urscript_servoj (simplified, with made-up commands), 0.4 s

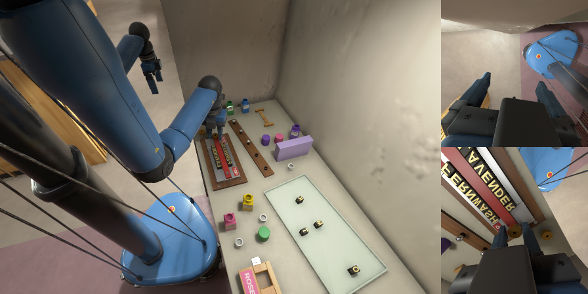R joints -32 -2 100 0 -98 167, 375 -35 51, 0 0 -100, -70 71 0, 33. L joints 27 -15 130 0 -113 -62, 300 329 143, 1 1 -100, -56 -83 -1, 94. Torso joints 845. Base. Camera 91 -536 629, 34 57 -75, 82 -57 -6
right: servoj([-0.5503, -0.0302, 1.7456, -0.0009, -1.7163, 2.9161])
right: rq_move(167)
left: servoj([0.4779, -0.2689, 2.2623, 0.0002, -1.9804, -1.0770])
left: rq_move(0)
set_torso([0.845])
set_base([0.000, 0.000, 0.0000])

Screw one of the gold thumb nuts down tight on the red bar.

right: servoj([-0.5534, -0.0306, 1.7442, -0.0015, -1.7142, 2.2804])
